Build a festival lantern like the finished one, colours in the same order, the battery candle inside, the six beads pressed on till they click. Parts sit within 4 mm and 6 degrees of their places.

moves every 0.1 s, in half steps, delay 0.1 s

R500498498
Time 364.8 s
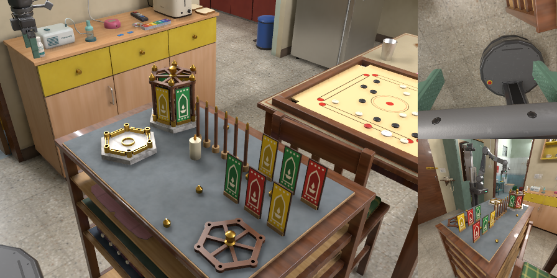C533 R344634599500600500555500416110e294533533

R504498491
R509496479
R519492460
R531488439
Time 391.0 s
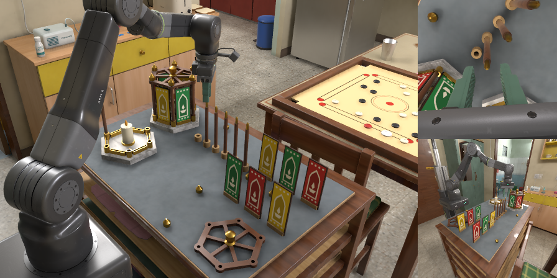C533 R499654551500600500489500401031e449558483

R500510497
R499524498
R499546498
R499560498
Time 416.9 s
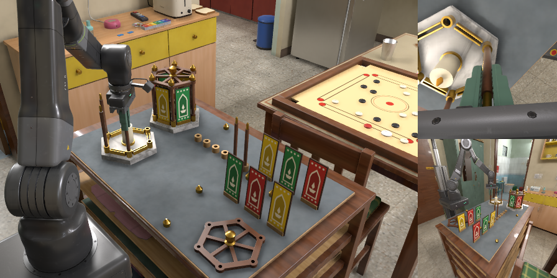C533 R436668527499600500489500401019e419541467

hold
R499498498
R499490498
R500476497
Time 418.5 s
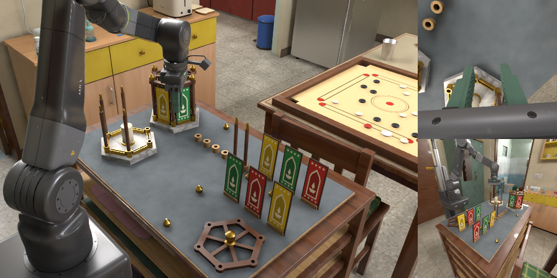C533 R481650527499600500489500401031e437541463

R612502496
R612504496
R604506496
R593508498
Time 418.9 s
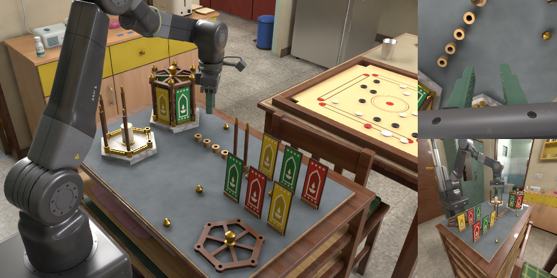C533 R505651526499600500489500401031e450547468

R572510497
R547514498
R524510499
R509504498
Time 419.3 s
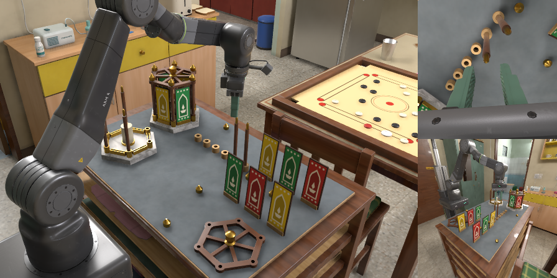C533 R522653526499600500489500401031e459554471

hold
hold
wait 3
R497498500
hold
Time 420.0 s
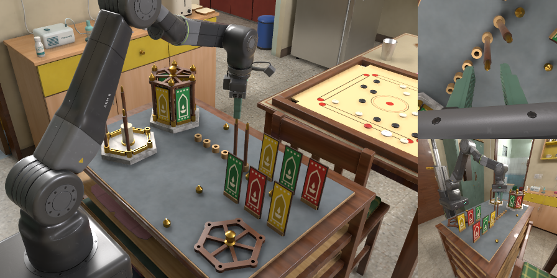C533 R523654526499600500489500401031e460554471

R496498498
hold
hold
R499510498
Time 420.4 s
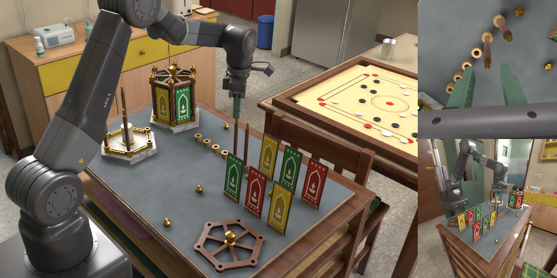C533 R523654526499600500489500401031e460554471

R499526498
R500548500
R499562498
R499560498
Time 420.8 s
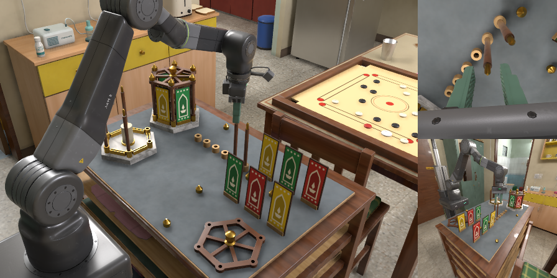C533 R523660526499600500489500401031e461556473

R499548498
R499538498
R499528496
R500514497
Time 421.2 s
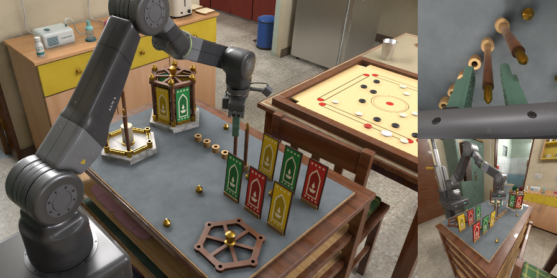C533 R523671526499600500489500401031e464560477

R499502498
hold
R499498498502500499469
hold
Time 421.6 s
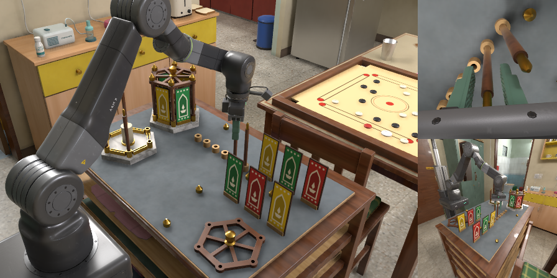C533 R523673526499600500489500401031e465561477

hold
hold
hold
hold
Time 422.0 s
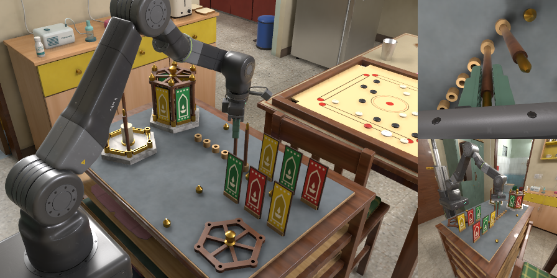C533 R523673526500600500489500401011e464561477

R499496498
R499482498
R497466500
R485452504
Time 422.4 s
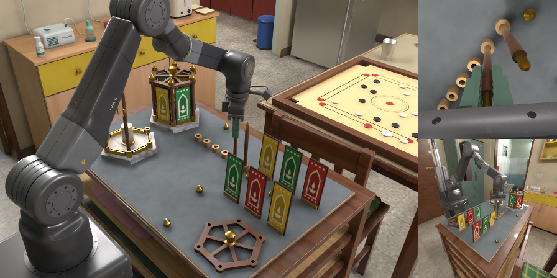C533 R523672526500600501489501401011e464560477

R467444513
R437452527
R410470538
R398482545
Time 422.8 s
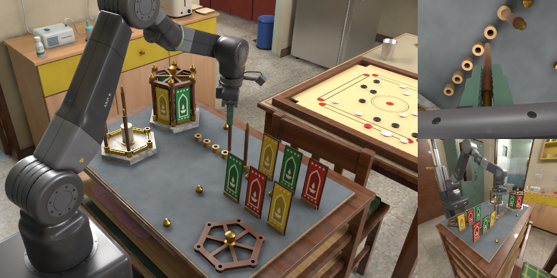C533 R516662529500600501489501401011e458555474

R398484545
R398488545
R397490544
R398492545
